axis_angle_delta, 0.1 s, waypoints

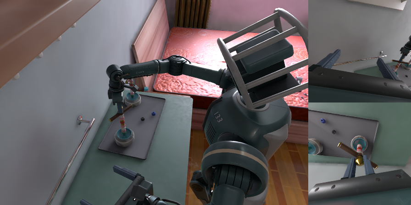R 571 -64 1031, -1 1 -100, -44 90 1, 23. L 367 394 1237, 98 -16 -14, -19 -97 -16, 110. Base. Camera 151 594 1769, 26 -69 -68, -94 -34 0

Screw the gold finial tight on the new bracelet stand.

right position: 0.1 -0.1 0.0; rotation: -0.04 -0.02 -1.00 11.0; gripper: 0.0
left position: 0.0 0.0 -0.1
base: 0.0 0.0 0.0
